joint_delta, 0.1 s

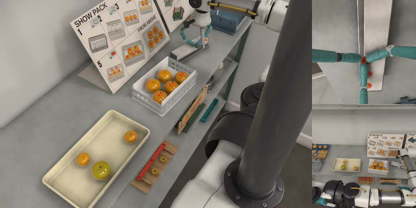R joints 81 90 -78 99 86 -85 52, 465 -644 867, 5 -5 -100, 74 -66 7, 9, tips 0 -11 167, 9 6 167, -10 5 168. Torso joints 286. Base. Camera 15 230 1628, 39 -52 -76, -79 -61 1

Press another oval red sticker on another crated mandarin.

R494500496499498511500494t500504500i497498500m504499500 B500500500
